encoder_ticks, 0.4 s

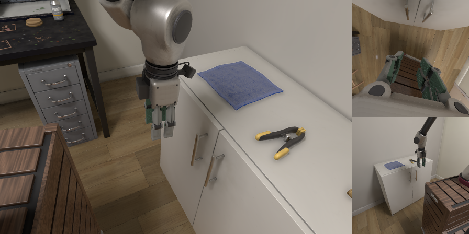R joints -43 22 123 1 36 35, 626 169 898, -2 -1 -100, 12 -99 0, 45. Camera 559 -221 1303, 19 70 -69, 98 -21 6
1558,2293,3451,2058,2462,2450,45

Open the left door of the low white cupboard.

1572,2464,3325,2049,2407,2392,45
